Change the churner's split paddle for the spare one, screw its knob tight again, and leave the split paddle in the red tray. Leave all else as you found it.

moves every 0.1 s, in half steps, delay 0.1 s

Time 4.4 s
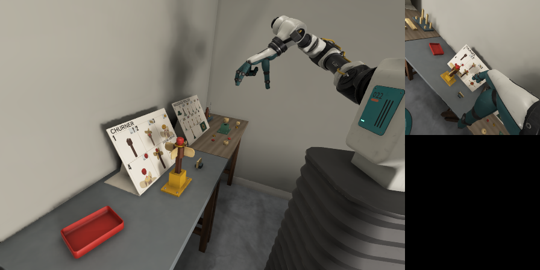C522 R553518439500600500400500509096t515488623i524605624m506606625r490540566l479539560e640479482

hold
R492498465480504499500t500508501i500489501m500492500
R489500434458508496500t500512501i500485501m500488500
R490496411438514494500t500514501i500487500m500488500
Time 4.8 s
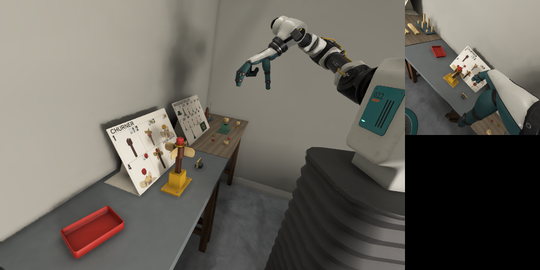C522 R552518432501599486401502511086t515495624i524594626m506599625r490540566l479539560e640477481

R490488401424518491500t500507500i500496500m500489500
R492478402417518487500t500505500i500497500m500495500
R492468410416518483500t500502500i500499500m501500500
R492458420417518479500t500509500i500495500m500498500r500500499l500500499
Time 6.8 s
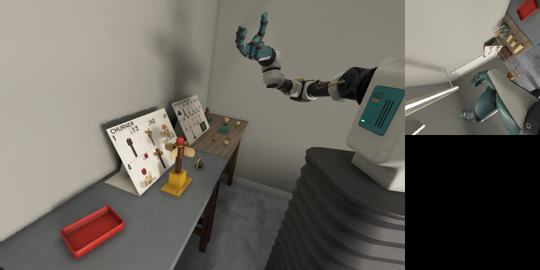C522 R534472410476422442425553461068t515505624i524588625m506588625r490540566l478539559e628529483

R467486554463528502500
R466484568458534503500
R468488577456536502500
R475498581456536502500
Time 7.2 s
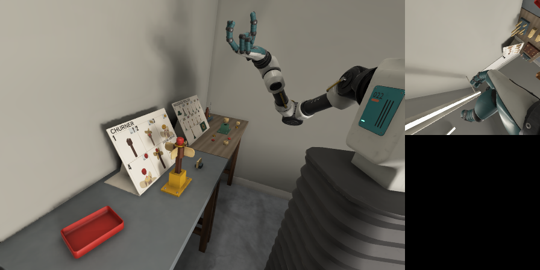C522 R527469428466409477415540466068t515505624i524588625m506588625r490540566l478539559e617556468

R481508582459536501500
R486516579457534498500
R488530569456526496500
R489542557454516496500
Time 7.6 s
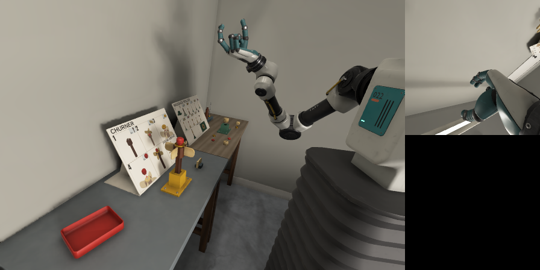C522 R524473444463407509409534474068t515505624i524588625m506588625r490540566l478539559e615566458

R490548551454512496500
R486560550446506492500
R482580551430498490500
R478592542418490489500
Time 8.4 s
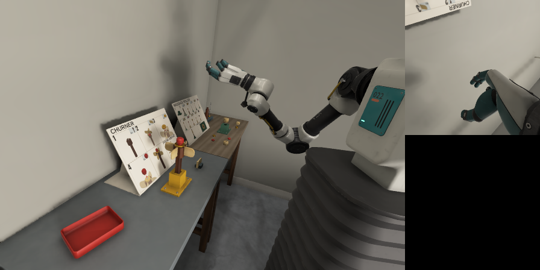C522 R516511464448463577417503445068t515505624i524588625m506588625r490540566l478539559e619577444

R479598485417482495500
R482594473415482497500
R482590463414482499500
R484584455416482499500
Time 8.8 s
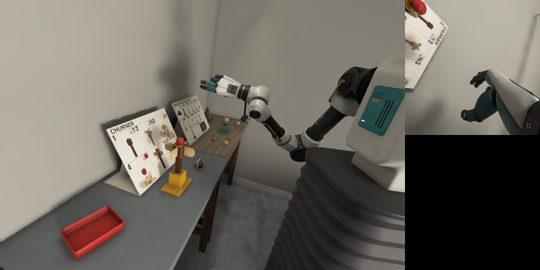C522 R511533460437514577424469443068t515505624i524588625m506588625r490540566l478539559e621581435

R485580447416484499500
R489574440414484499500
R490566436417486497500
R491558430417486497500
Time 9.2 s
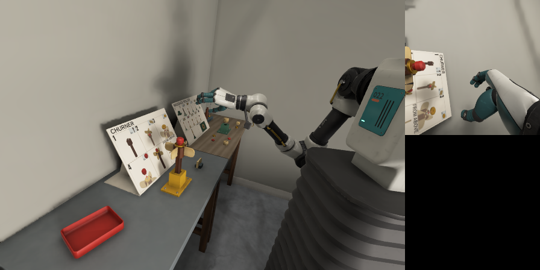C522 R509551447430554547429440464068t515505624i524588625m506588625r490540566l478539559e623584427

R492550426416488499500
R495538431424490499500
R497528440435490497500
R499514461459494499500
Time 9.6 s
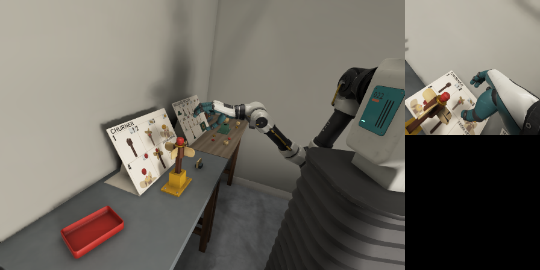C522 R508562430429571504429429498068t515505624i524588625m506588625r490540566l478539559e625586419

R500504484482498500500
hold
hold
hold
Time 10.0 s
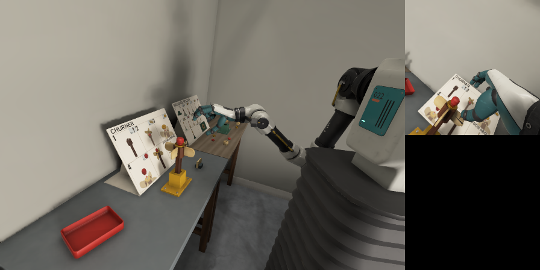C522 R508562430429571500429429501068t515505624i524588625m506588625r490540566l478539559e625587418

hold
R499496496
R499494496
hold
hold
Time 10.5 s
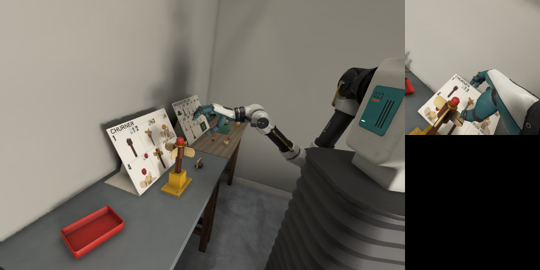C522 R507562429429571500429429501068t515505624i524588625m506588625r490540566l478539559e625587418

R498498498500500498500t500501500i500499500m500499500
R493500496500500492500t500510500i500490500m500495500
R482502496500502484500i500495500
R467506499498506471500t500504500i500495500m500495500
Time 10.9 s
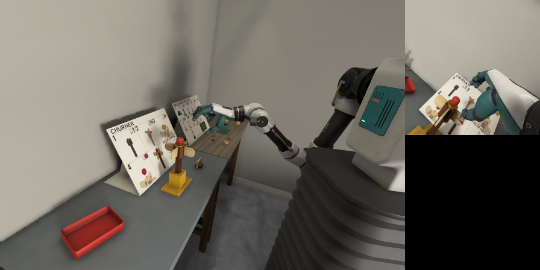C522 R505563429435576501424435502054t515514625i524582625m506583625r490540566l478539559e621586417

R455508498499508461500t500503500i500497500m500495500
R447510498497508452500t500503500m500498500
R441512499496510446500t501517497i499492499m500493498r500500498l501500498
R441512499496512446500t500505499i500497499m500496499r500500499l501500500
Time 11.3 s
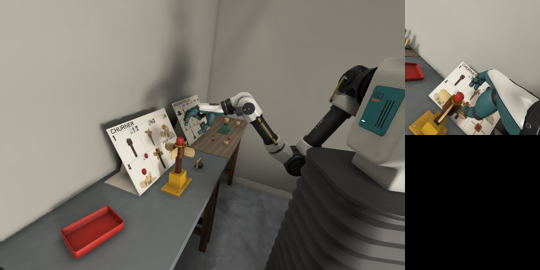C522 R496566430461592502408461508043t515519624i523577625m506579625r490540566l479539559e596581411

R441514497496510446500t500496500i500501500m500500501r500500501l500500501
R451522497497508452500m500502501r500500501
R461530499498508463500
R478538499499506477500
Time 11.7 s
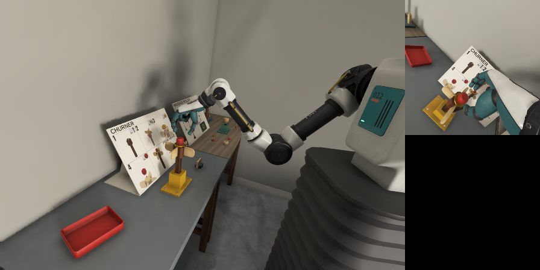C522 R487572429495600500401495515047t515516624i523578625m506578625r490540566l478539560e576568408

R490540498501502488500
R498536498501500496500
R500530498500506500500
R502518498500540500500
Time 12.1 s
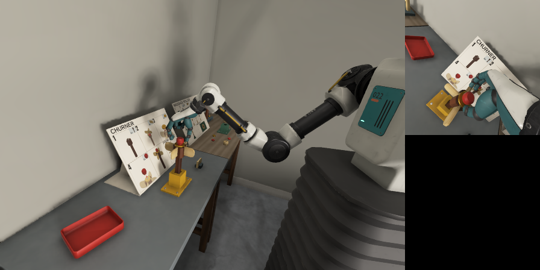C522 R485580430501600500401501517047t515516624i523578625m506578625r490540566l478539560e576568407

R502504498500574500500
R501498494502592500500
R499496496502596500500
R501494496502598500500
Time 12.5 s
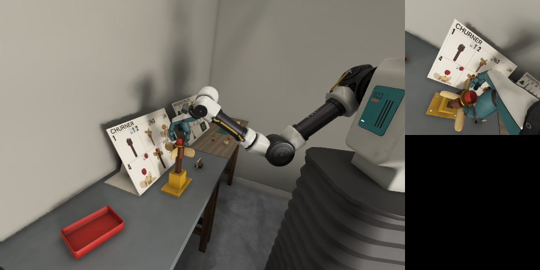C522 R485581429501600499434501575047t515516624i523578625m506578625r490540566l478539560e574566396

R502494500502590500500
R502494498502558500500
R502496498502522500500
hold
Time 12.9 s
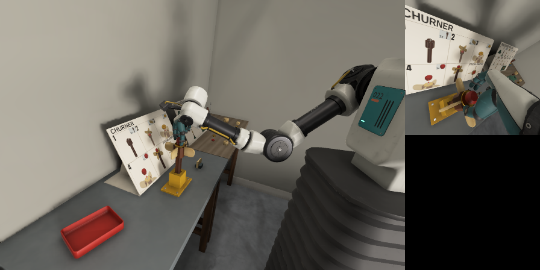C522 R485581430500600500464500593047t515516624i523578625m506578625r490540566l478539560e569560393

hold
hold
hold
hold
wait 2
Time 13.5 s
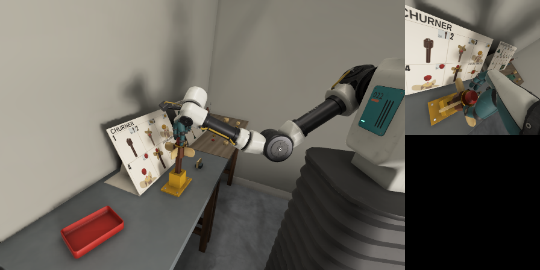C522 R485581430501600500464500593047t515516624i523578625m506578625r490540566l478539560e569560393

R507494497t500505500i500495500m500495500
R509494496500500502500t500511500i500489500m500489500
Rt500512500i500488500m500488500
Rt500507500i500496500m500496500
Rt500505499i500498499m500498499r500500499l500500499
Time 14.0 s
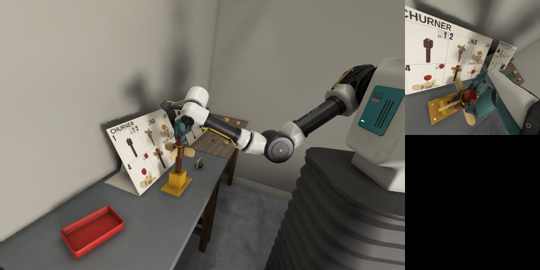C522 R486581429500600500464500593027t515525624i524567626m506567625r490540566l478539560e569561393

Rt501515496i499493498m500494497r500500497l501500497
Rt502524492i498487496m499488495
R502496498500494500500t502524491m499488495r500500497l501501497
R502496498500458500500t502525491i498486496m500487495r500500497
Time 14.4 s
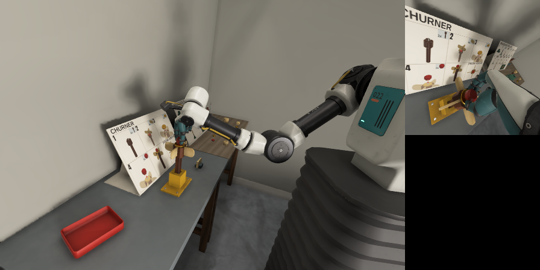C522 R486581429500600500460500592023t515529623i523567625m505567624r490540563l479540556e570561393

R502496498500418500500r500500497l500500498
R504494499500396500500t502524492r500500497l500500498
R502496498500392500500r500500497l500500498
R500496498500392502500
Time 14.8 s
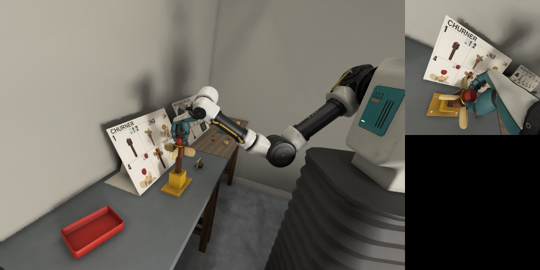C522 R487581429501600500413501550024t516528624i523567625m506566624r491540559l479540554e576568400

R501496496500392502500t501525491m499488496r500501498l500501498
R501496496500392502500
R501496496500392500500
R501496496498394500500r499501499l500501499
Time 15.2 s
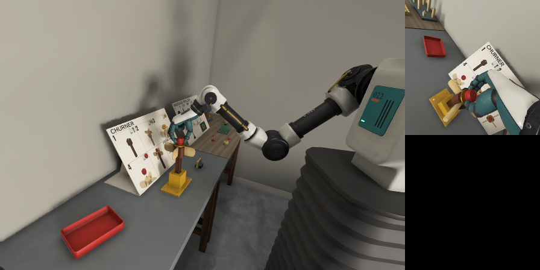C522 R486581429500600501403500475023t516528624i523566625m505566625r491541557l479541552e577567417

R501496496498392500500
R500496498498392500500
R500496498498396502500i499487496r500501499
R503494497498408502500
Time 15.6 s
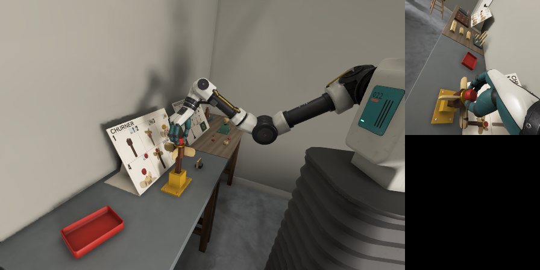C522 R486581429500600500448500414023t516528624i523566625m505565625r490542557l478542551e567554427

R503496497500424502500
R501496496500434500500t500522493i498489497m500490497r500501500
R503494497500454500500t500509498i499495499m500496499
R503494497500478500500t500499500i500501500m500501500r500499500
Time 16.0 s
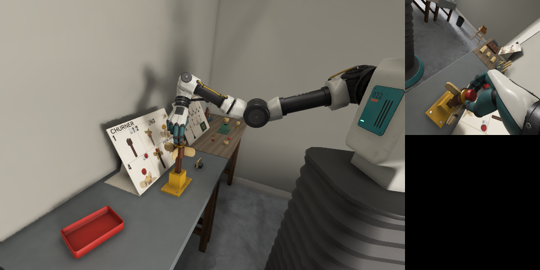C522 R486581429500600499493499400024t516527624i523566625m505566625r490543556l478542551e557539426

R503496497502514500500t500498500i500503500m500503500r500499500
R502496498502544500500t500496500i500505500m500505500
R504496499500560500500
R504496499500574500500i500501500
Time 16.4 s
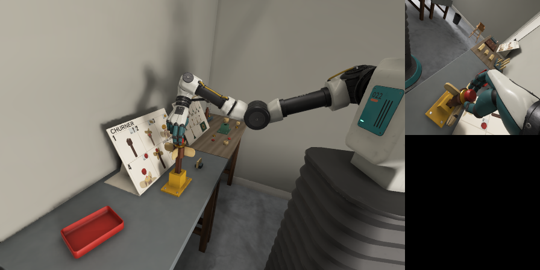C522 R486581429500600500469500405033t516523624i524571625m505570625r490542556l478542551e563548427

R503498497500590500500t500499500r500499502l500499501
R503498497500604500500t499499500r500500504l500499504
R501498496500610500500i500501500m501501500r500499503l500499503
R501498496500610500500r500499506l501499505
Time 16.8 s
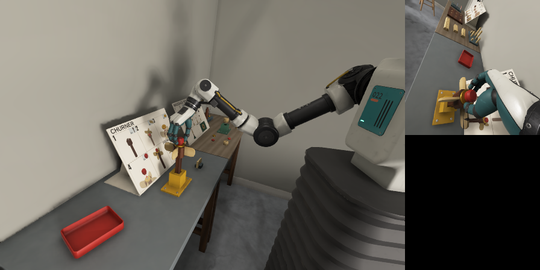C522 R486581429500600500415500448034t515522624i524571625m506571625r490541560l478540554e574564423

R501498496500610500500
R500496498500610500500r500500504l501499504
R500496498500610498500l500500502
R503498497500612498500r500500502
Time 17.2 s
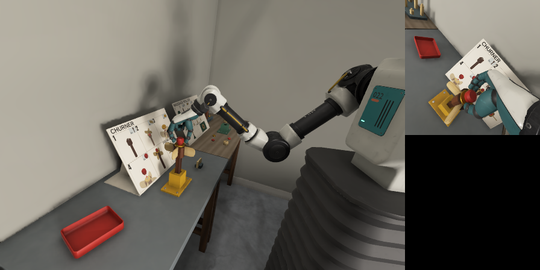C522 R486581429500600498403500525035t515522624i524572625m506572625r490540565l479539559e577569406

R503498497502610498500l500500501
R501498496503610497500
R500498498503610497500
R500498498502610498500
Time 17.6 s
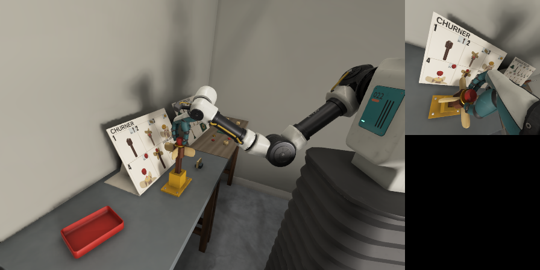C522 R486581429500600499450501587035t515522624i524572625m506572625r490540566l479539560e571563394

R500496498500610498500
R501494496500604498500
R502494498500590498500
R502496498500580498500
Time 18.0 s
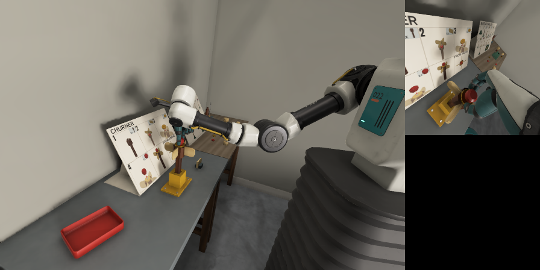C522 R486581429500600499521501598035t515522624i524572625m506572625r490540566l479539560e559548394

R502494498500560500500t500505500i500496500m500495500
R505494497500528500500
Ri500496500m500495500
Rt500499500i500496500m500499500
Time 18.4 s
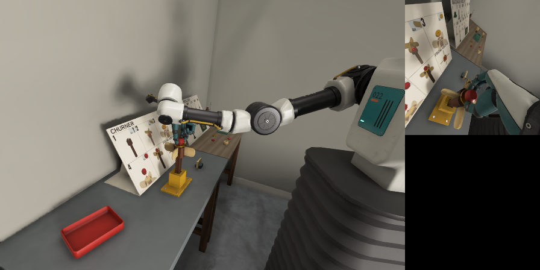C522 R486581429500600500546500589028t515525624i524568625m506568626r490540566l479539560e554538396

Ri500496500
Rt500503499i500499500m500498499
Rt501515497i499496499m500493498r500501498l500500498
R500496498500486500500t501514497r500500497l501500497
R500496498500458500500i499495498r500500497
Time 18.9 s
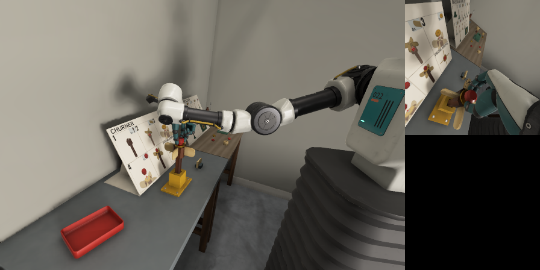C522 R486581429500600499545500589025t516526624i524567625m506567625r490540565l479539558e555539396

R503496497502434500500t500513497i499494498m500493497r500500497l501501497
R503496497502418502500t500514496i499493498m499492497r500500497
R503496497500404502500t500516496r500500497l500500498
R502496498500394500500t500517495i499492498m500491497r500500497l500500498
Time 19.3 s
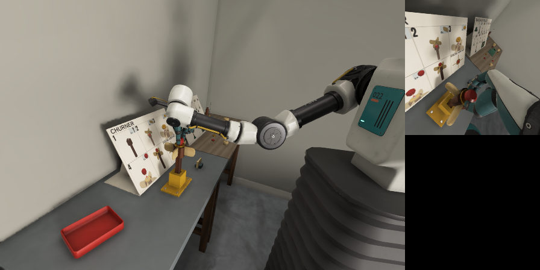C522 R486581429500600499497501600025t516527624i523566625m506567625r491540561l479540555e565556393

R502496498502390500500t500518495l500500498
R502496498502392500500t500517495r500501497l500501498
R502496498502390502500l500501498
R502496498502390502500
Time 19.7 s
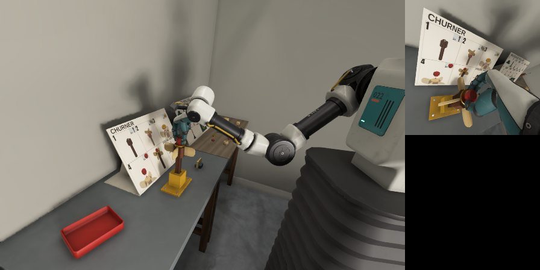C522 R486581429500600499427501569025t516527624i523566625m506567625r491541558l479541552e575567398

R502496498500392500500r499501499l500501499
R500496498500392500500
R501496496500390500500
R503496497500390500500r500502499
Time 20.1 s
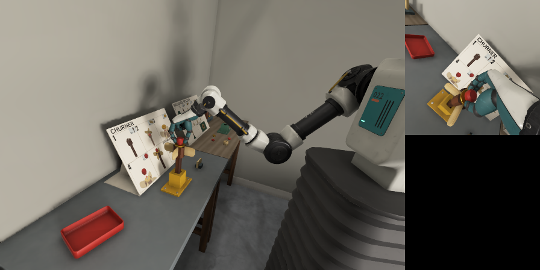C522 R486581429500600501401500487025t516527624i523566625m506567625r490542557l478542551e577568414

R502496498498390500500
R502496498498392500500
R502496498498390500500
R501496496498398500500
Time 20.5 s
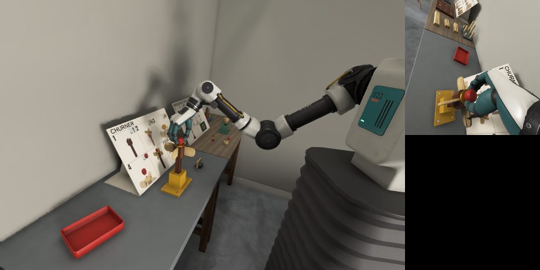C522 R486581429500600501440500420025t516527624i523566625m506567625r490543556l478542551e569557426

R503496497498414500500
R503496497500426500500
R503496497500440498500t499510497i500496499m500495498
R503496497500464498500t500502500i500499500m500499500
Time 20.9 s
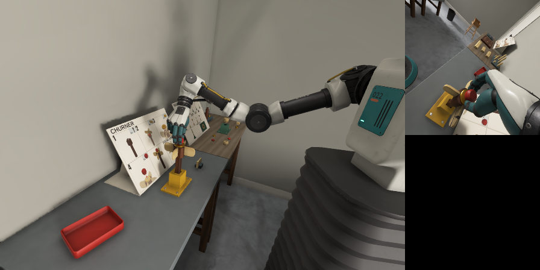C522 R486581429499600500485500401025t516527624i523566625m506566625r490543556l478542551e558541426

R503496497500496498500t500498500i500502500m500502500
R502496498500530500500t500497500i500504500m500504500
R504496499500554500500t499497500m500504500
R507496497500566500500
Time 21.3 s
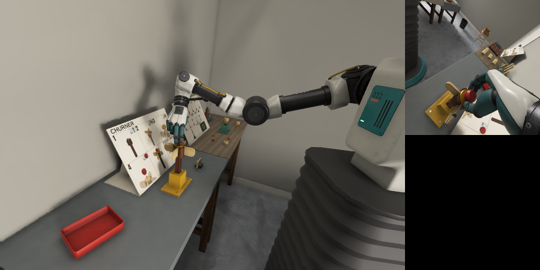C522 R486581429500600500481500402031t516523624i524569625m507569625r490543556l478542551e561546427

R505496497500582500500i500501500m500502500r500499502l500499501
R503498497500598500500i500501500r500498506l500499503
R501498496498608500500i500501500r500499504l500499503
R501496496498610500500i500501500r500497504l501498505
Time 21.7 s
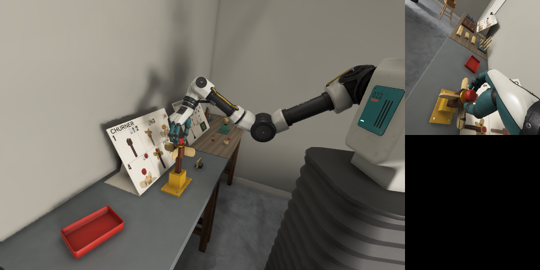C522 R486581429500600500427500432035t516522624i524571625m507572625r490542560l478541553e573562424

R501496496500610500500t499500500r500498504l500499503
R500498498502610498500l500500503
R500498498502612498500r500500502l500500502
R500498498500610498500r500500502l501499502
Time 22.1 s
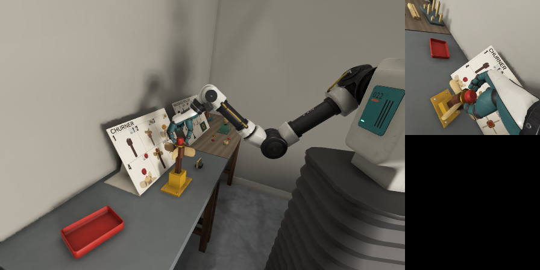C522 R486580429500600499400500505035t515522624i524572625m507572625r490540564l478540557e577569408

R503498497500610498500l501500501
R503498497502610498500r500501501l500500501
R501498496502610498500l500500501
R501496496502610498500
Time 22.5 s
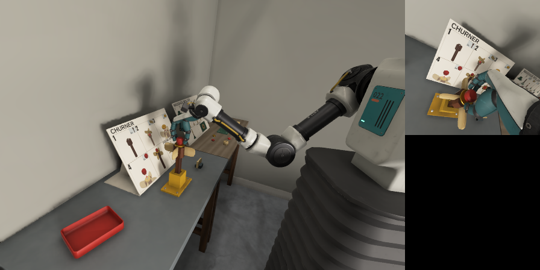C522 R486581429499600499434501575035t515522624i524572625m507572625r490540566l479539559e573565395

R500496498501610496500
R500496498501608496500
R500494498500598498500
R503494497500584500500
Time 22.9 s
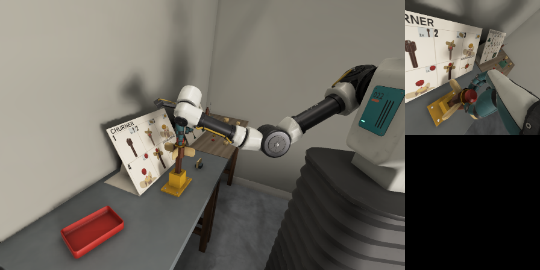C522 R486581429500600499506501600035t515522624i524572625m507572625r490540566l479539560e560550394

R503496497500572500500t500505500i500496500m500495500
R504494499500546498500
R504494499500516498500t500505500i500496500m500495500
R504496499500500500500t500499500i500496500m500499500
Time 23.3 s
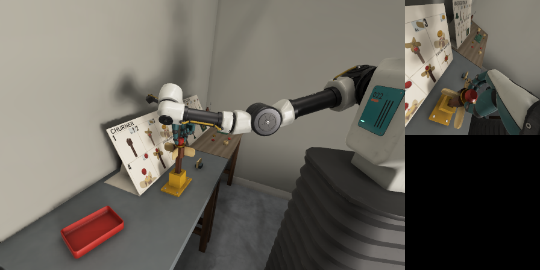C522 R486581429500600500547500588028t515525625i524568625m507568626r490540566l479539560e554538396

R503496497i500496500
Rt501507499i500499500m500497499
Rt501516497i499496499m499493498r500500497l500500498
R500496498500496500500t501519495i499494498m499492497l501500497
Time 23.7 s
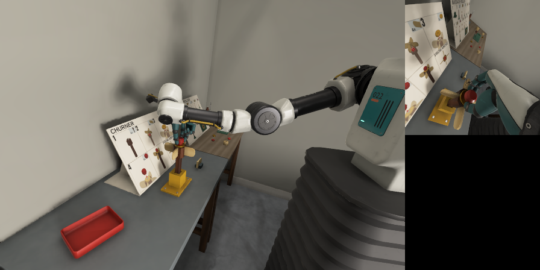C522 R486581429500600500546500589027t515525625i524567626m507567625r490540566l479539560e554538396

R500496498500472500500i499493498r500500497
R502496498500444500500t501517495i499491498m500490497r500500497l501501497
R505496497500426502500r500500497
R503496497502412502500t501518494i499489497m500490496r500500497l500500498
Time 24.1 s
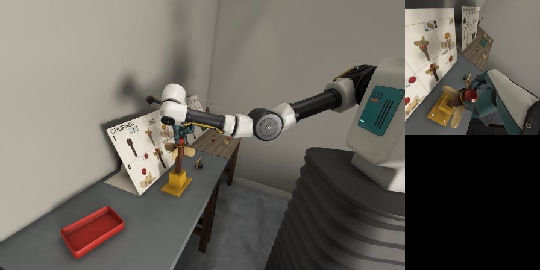C522 R486580429500600499521501598024t516527624i524567626m506566625r490540561l479540556e560550394

R503496497502398500500m500490496r500500497l500500498
R502496498502392500500i498490497l500500498
R502496498500392500500t499519495m500491497r500501498l500501498
R502496498500392500500
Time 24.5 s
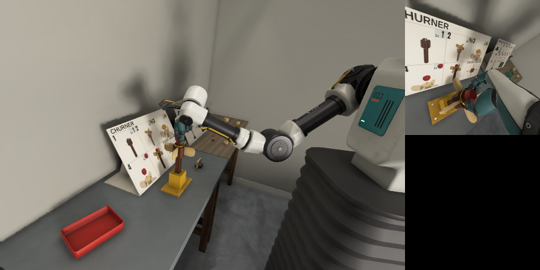C522 R486581429500600499443501582024t516527624i524566625m506566625r491540558l479540553e572564394

R502496498502390502500
R502496498502390502500r499501499l500501499
R500496498500388500500
R500496498500390500500
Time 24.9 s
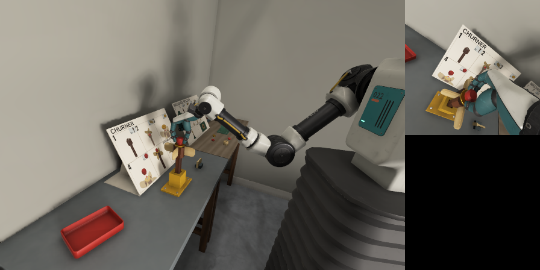C522 R486581429500600500403500526024t516527625i524566625m506566625r490541557l478541552e577569407

R500496498500390500500r500501499
R503496497498392500500
R502496498498392500500
R500496498498392500500
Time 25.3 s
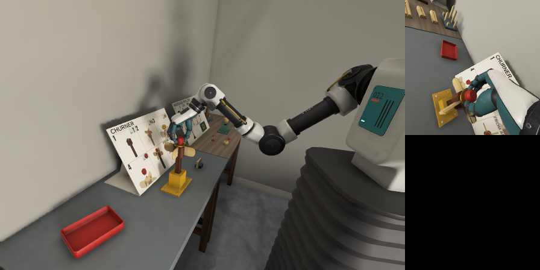C522 R486581429500600501414500450024t516527625i524566625m506566625r490542556l478542551e574563423

R500496498498392500500
R503496497498406500500
R503496497498422500500
R503496497500432498500t499517495i499492498m500493497
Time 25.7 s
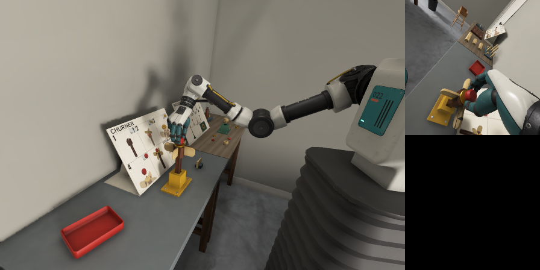C522 R486581429499600500468500405024t516527625i524566625m506565625r490542556l478542551e562547427

R503496497500452498500t499507498i500497499m500497499
R505494497500478498500t500499500i500501500m500501500
R505494497500514498500t500497500i500503500m500503500
R504496499500544498500t500496500i500504500m500505500
